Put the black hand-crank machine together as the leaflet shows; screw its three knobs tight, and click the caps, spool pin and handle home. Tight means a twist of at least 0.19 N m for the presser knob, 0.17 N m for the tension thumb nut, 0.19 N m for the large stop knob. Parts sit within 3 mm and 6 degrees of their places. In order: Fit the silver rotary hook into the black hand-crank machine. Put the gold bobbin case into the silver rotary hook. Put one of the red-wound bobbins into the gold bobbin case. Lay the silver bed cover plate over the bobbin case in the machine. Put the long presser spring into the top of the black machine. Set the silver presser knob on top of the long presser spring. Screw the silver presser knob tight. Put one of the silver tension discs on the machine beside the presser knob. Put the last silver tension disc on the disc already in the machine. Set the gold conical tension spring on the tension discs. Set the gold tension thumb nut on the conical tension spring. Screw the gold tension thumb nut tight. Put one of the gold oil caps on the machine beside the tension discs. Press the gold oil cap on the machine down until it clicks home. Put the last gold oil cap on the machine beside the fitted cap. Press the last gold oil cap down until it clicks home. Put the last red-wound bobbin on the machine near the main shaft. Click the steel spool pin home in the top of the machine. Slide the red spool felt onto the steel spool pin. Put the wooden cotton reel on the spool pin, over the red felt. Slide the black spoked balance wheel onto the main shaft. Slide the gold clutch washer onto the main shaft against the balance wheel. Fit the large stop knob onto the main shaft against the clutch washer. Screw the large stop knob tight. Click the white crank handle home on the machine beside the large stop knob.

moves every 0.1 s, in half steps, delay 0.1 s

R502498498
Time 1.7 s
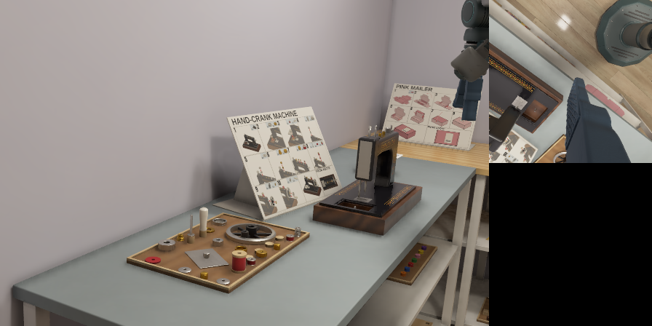C513 R641551615500600500487501401090e654433537

B503496500
B510485500
R500498500 B520472500
B527462500
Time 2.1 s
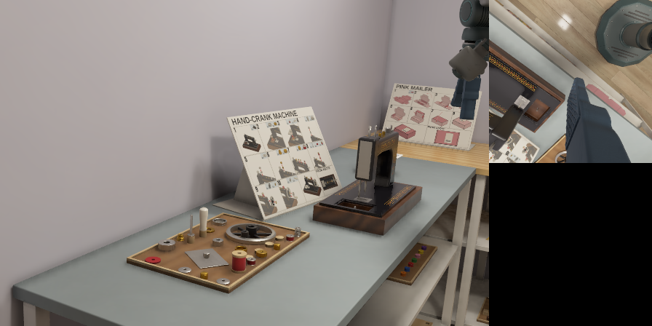C513 R639551620500600501487501401090e651433543

B529458500
B527462500
B520472500
B510485500
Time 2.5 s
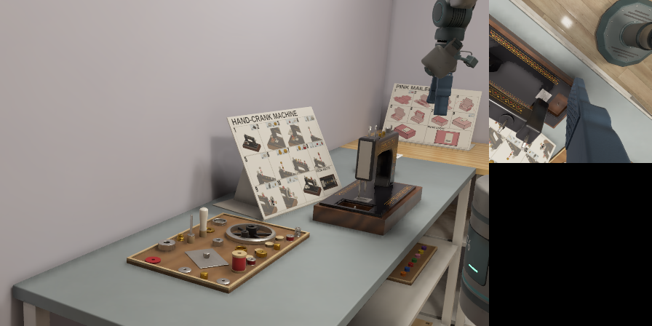C513 R629552638501600500487500401090e642433560

hold
hold
hold
hold
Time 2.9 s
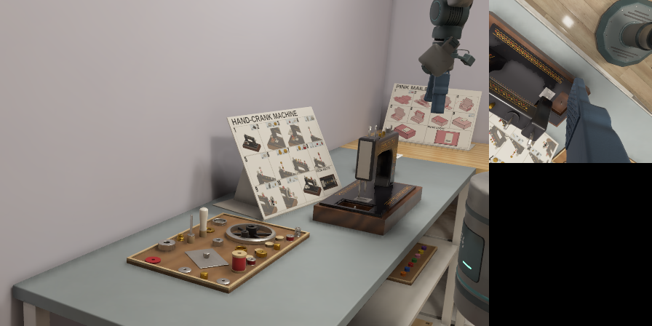C513 R629551638500600501487501401090e642433560

hold
hold
hold
R503500496
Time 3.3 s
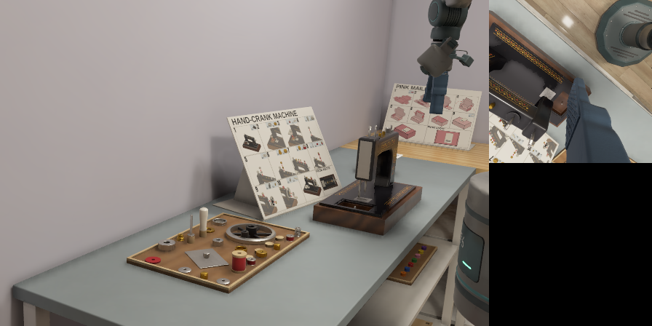C513 R629551639500600500487500401090e641433561

R502510498e499512504
R502524498e499528504
R500538498e499540504
R500546498e499546506
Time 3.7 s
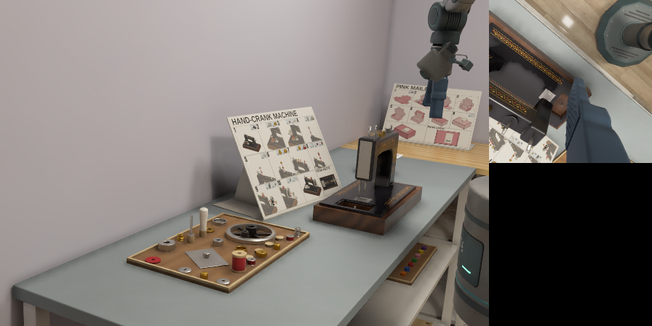C513 R629556639500600500487500401090e641438561

R503550496e499546508
R503542496e499544504
R503538496e500542502
R500538498e500542502
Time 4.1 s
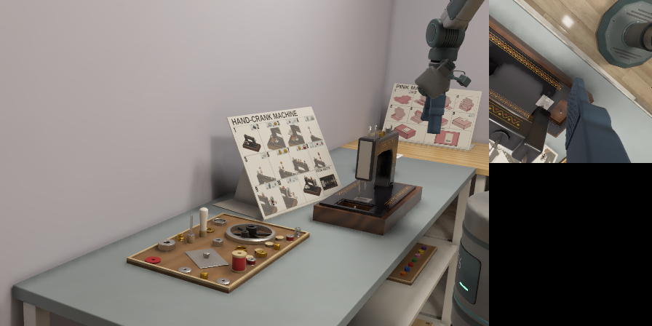C513 R629565639500600500487500401090e641445562

R502538498e500542502
R502538498e500544502
R503540496e500544502
R501538496e500544502
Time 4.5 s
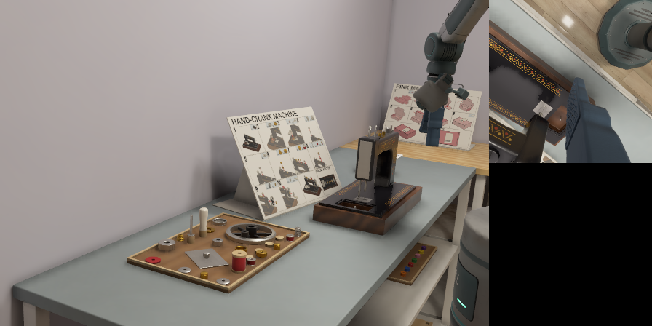C513 R629575639500600500487500401090e641456562

R500534498e500542500
R502526498e501540496
R502512498e501524496
hold
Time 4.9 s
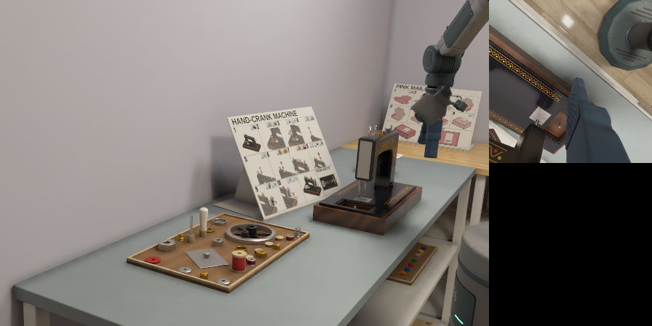C513 R629581639500600500487500401090e641463561

hold
hold
hold
R485504493500500500460
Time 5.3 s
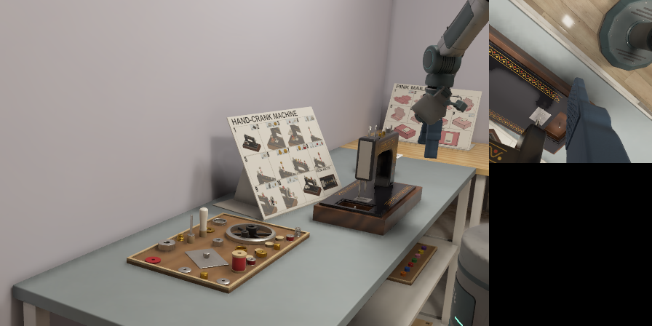C513 R629581639500600500487500401090e641463561

R465508488500502500460
R437516479500504500460
R415522472500506502476
R399526459500508502500
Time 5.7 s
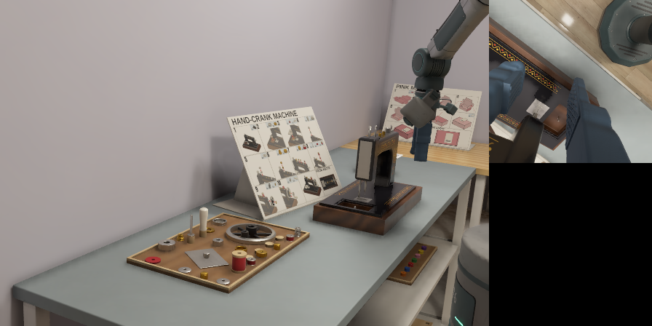C513 R617585635500600500485500401047e637464561

R391526449500512502500
R388524443498514502500
R388524441497514504500
R388522443497516504500
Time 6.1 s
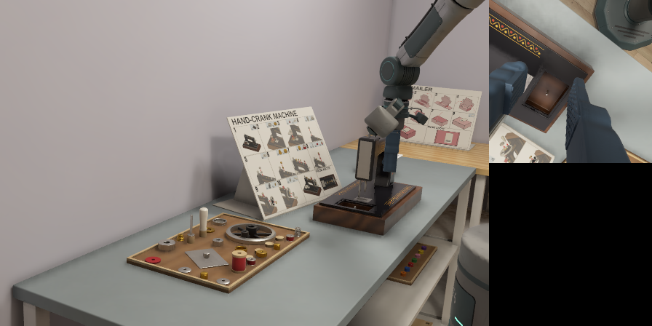C513 R596590626500600499477499403047e630464561

R386520444497516504500
R383520450499516504500
R382520454499518506500
R381520462497520506500
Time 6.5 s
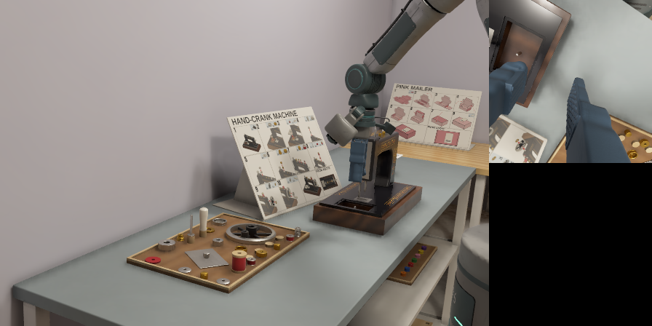C513 R569595614499600499464498407047e616468560

R377518469497518506500
R374520477497518504500
R373520483499518504500
R374520491499518506500
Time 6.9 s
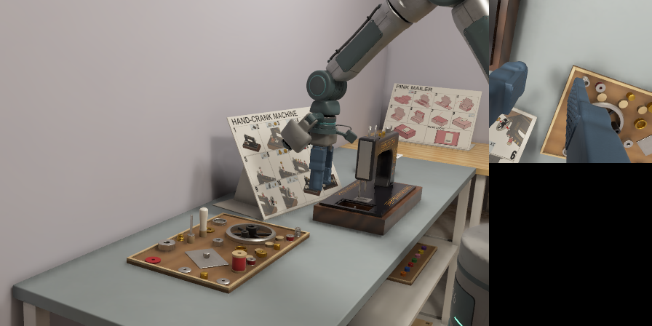C513 R542600608497600497452496412047e601476562

R375520497499516506500
R373522505499516504500
R374526512499516504500
R375530518499514504500
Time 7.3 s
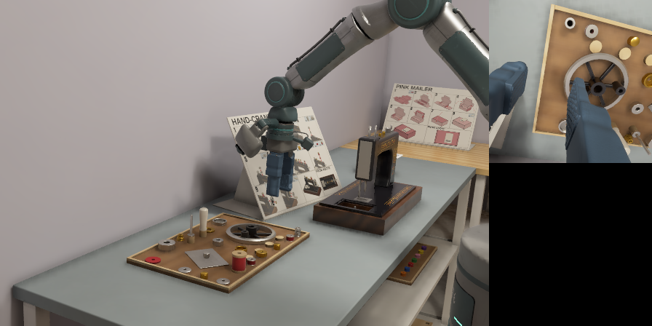C513 R516605609495600497442495419047e585489565

R381532523499512504500
R395536523501510504500
R413538522501506504500
R436540518501504504500
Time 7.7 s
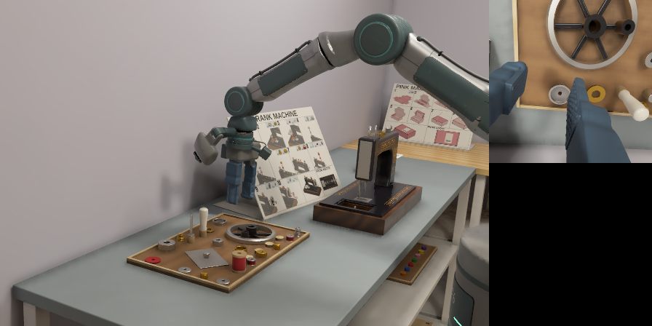C513 R493613613494600497436494423047e571509569

R457540515
R478536511
R493526505
R500512500
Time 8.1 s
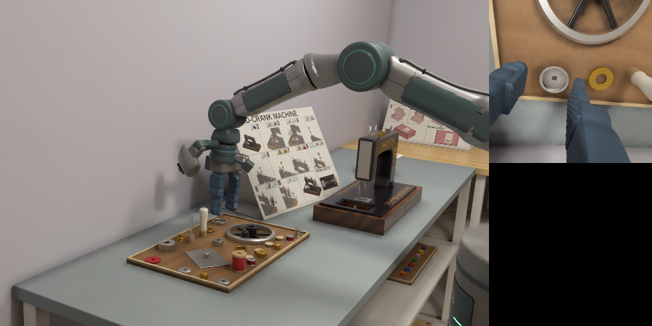C513 R487621615493600497436493424047e567518571

R502502498
hold
hold
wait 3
R503494496
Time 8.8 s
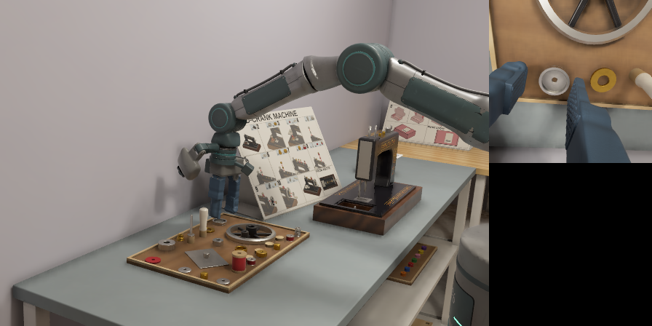C513 R487622615492600497436493424047e567519571

hold
R503494496
hold
R502496498
R502502498
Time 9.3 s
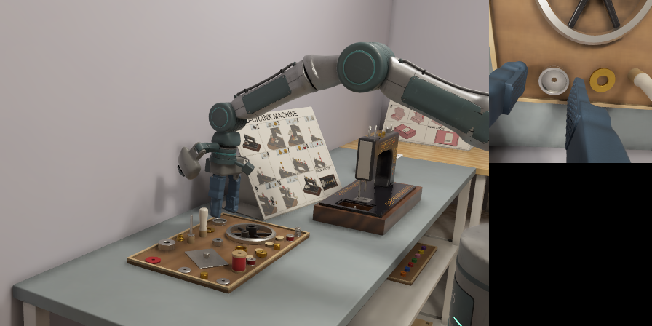C513 R487621615492600497436493424047e567519571

R501514496
R499522494
R499522494
R501516496
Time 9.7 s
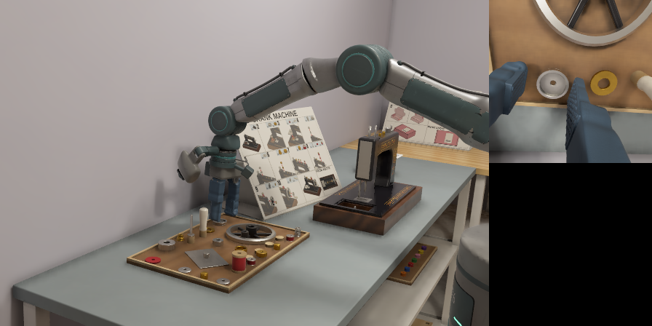C513 R487625615492600497436493424047e566521571

R504510499
R504504501500500500493
R504502501
R502502498
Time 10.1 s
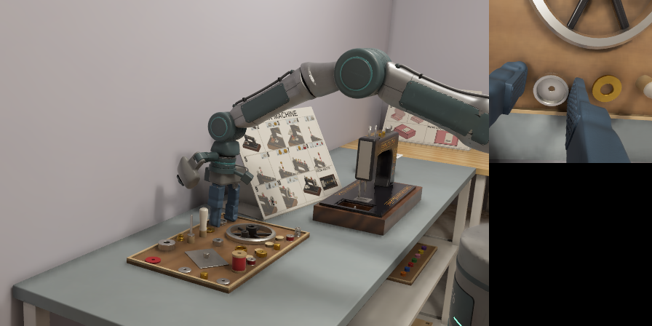C513 R487627615492600497436493424047e566523572

hold
R502502498500500500494
hold
hold
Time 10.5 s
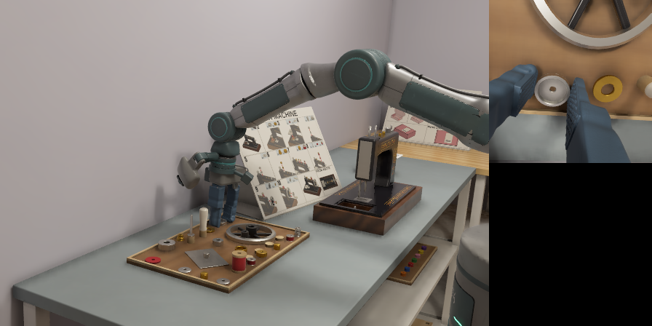C513 R487627615492600497436493424037e566523572

hold
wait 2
R502488498
R502472498
R508450499502504502500
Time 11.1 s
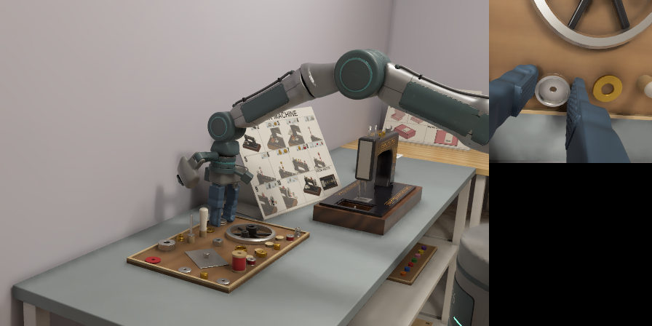C513 R487626615493600497436493424037e566522572

R516436499502510500500
R530432503500520500500
R542436505500526500500
R563442509500534500500
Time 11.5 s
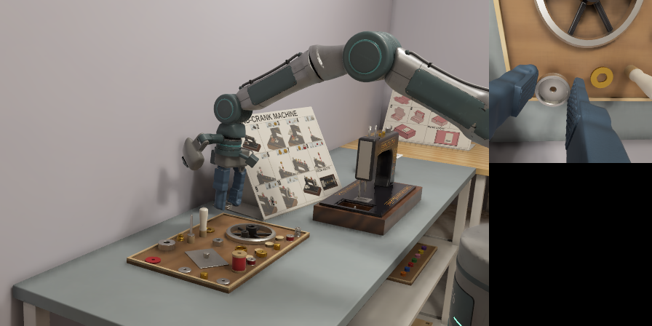C513 R492613616492600498427493433037e572510570

R577448511500542500500
R589460513500548498500
R593470515500550498500
R593478513500552498500
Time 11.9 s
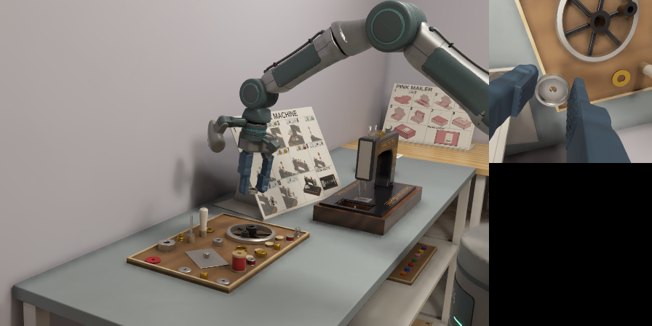C513 R510605619491600501409493460037e583494569

R593482513500554500500
R591486513500552498500
R591490513500552498500
R591496513500552498500
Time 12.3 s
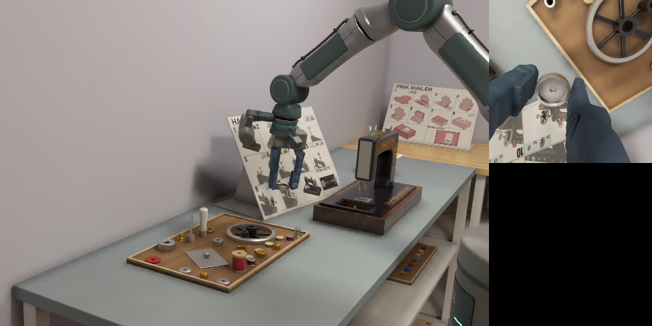C513 R529602623492600504400492498037e593484569

R593498513500552498500
R599500514500552498500
R605504515500552498500
R607512516500548498500
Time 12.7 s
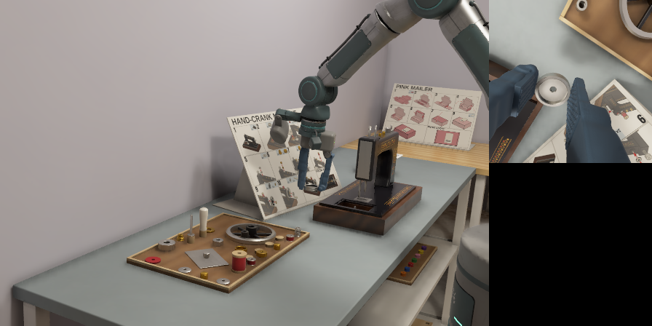C513 R546603626494600506405493531037e601480569

R605518515500542498500
R589524513500528498500
R565528509500516500500
R538528504
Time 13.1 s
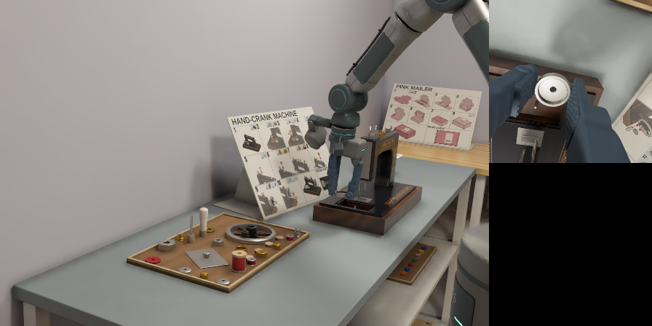C513 R567609630496600507417492556037e610476572

R516524501500502498500
R506514499
hold
hold
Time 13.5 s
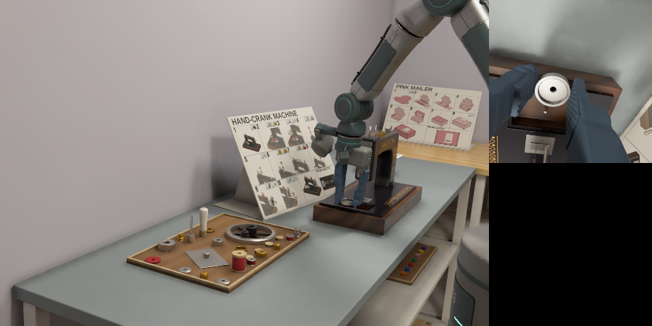C513 R570613630497600507418493557037e610478574

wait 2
R504496501
R505496505
R507496507
R509498508
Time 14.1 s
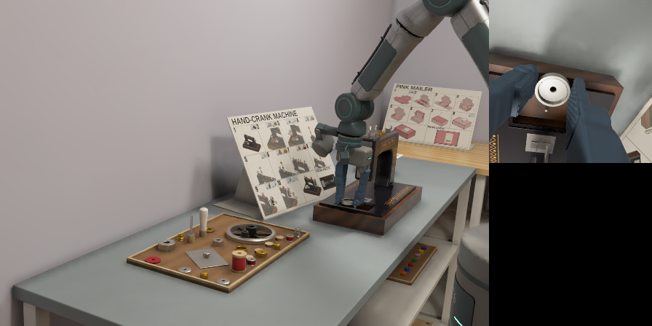C513 R570612631497600507418493556037e610478574

R509498508
R509498508
R509496508
R509496508
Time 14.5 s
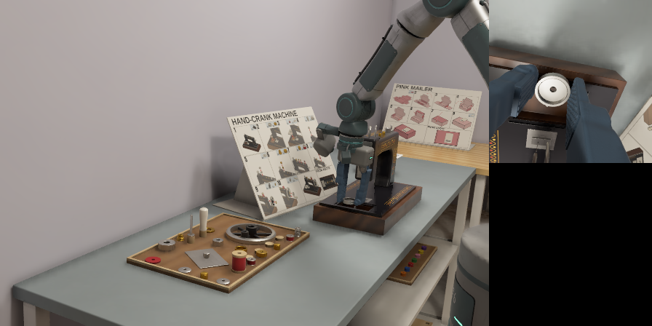C513 R572613633497600507418493557037e611478575

R509496508
R507498507
R507498507
R507498507
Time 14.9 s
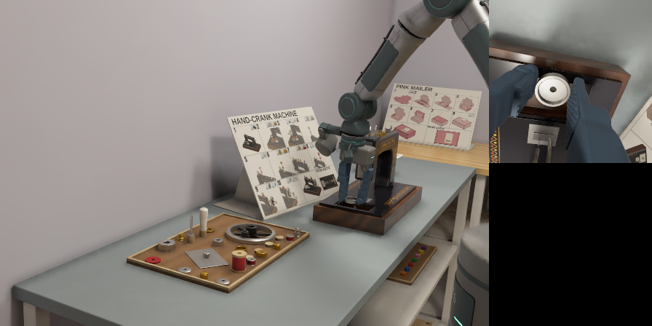C513 R573613635497600507418493556037e611479576

R509496508
R509498508
R509498508
R509500508
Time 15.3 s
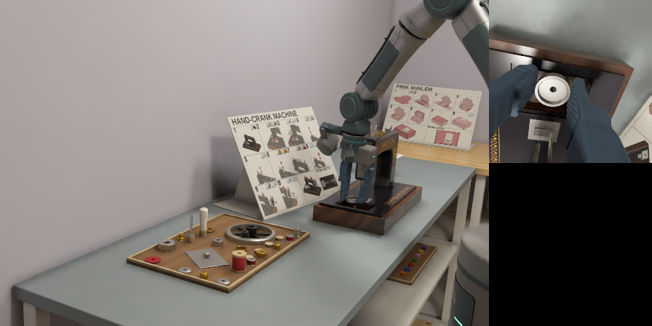C513 R574613637497600507418493556037e612479577

R509498508
R507500507
R507500507
R507504505
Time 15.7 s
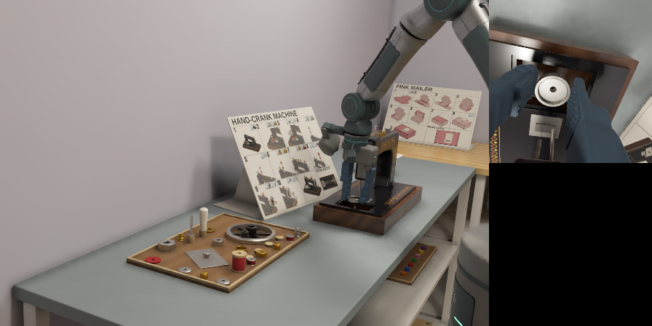C513 R576613639497600507418493557037e613480579

R506504503
R504506503
R504506501
R504508499
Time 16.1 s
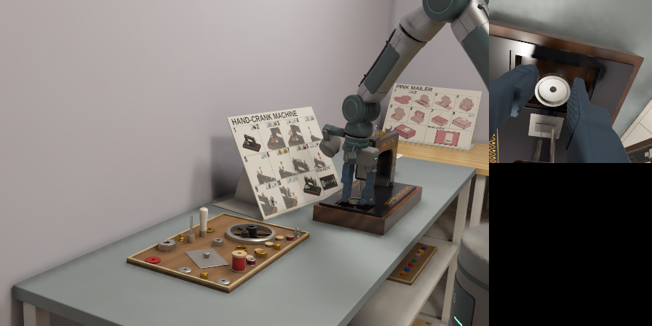C513 R576615640497600507418493556037e612481580

R502508498
R502508498
R500508498
R502508498
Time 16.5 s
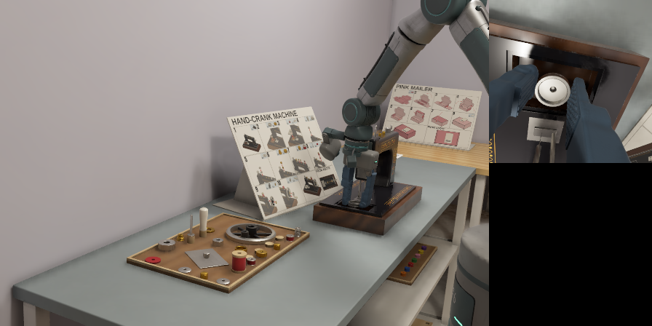C513 R577617640497600507418493556037e612482581

R500508498
R500508498
R500506498
R502506498
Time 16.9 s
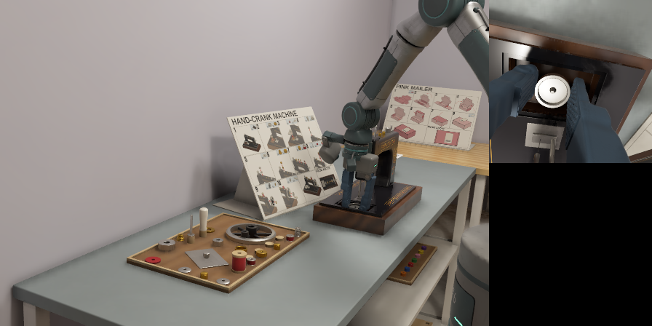C513 R577620640497600507418493556037e611483582

R502508498
R502508498
hold
hold
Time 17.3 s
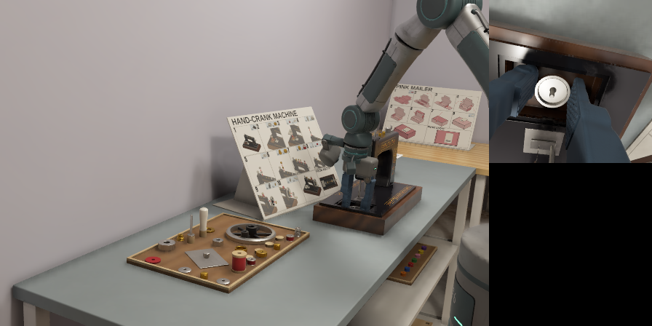C513 R577622640497600507418493556037e611484583

hold
R501498496500500500508
hold
hold
hold
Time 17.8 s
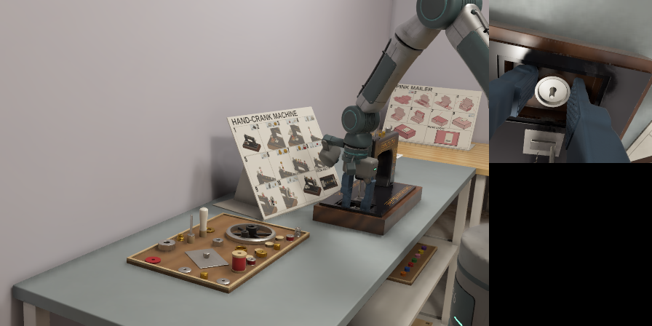C513 R577622640497600507418493556044e611484583

R502496498
R500494500
R500486500
R500472498
R502452498
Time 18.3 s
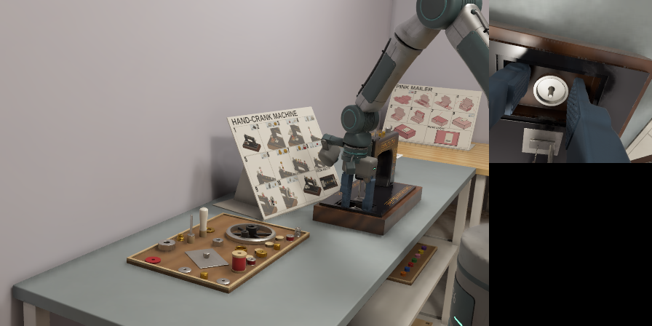C513 R576620640497600507418493556045e611483582

R502434498
R500422498
R500418498
R495426493500498500493
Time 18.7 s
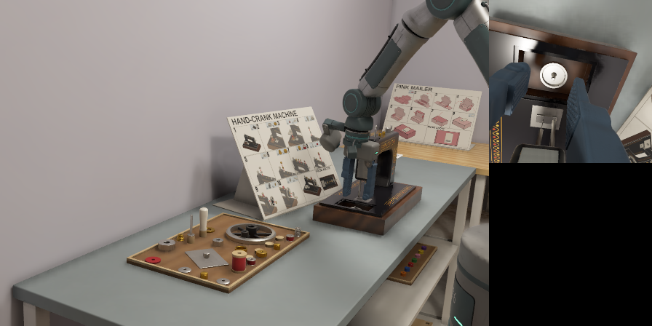C513 R576606640497600507418493556045e615476575

R485440483500492500500
R464458464500484500500
R442472444500474502500
R425484427500464502500
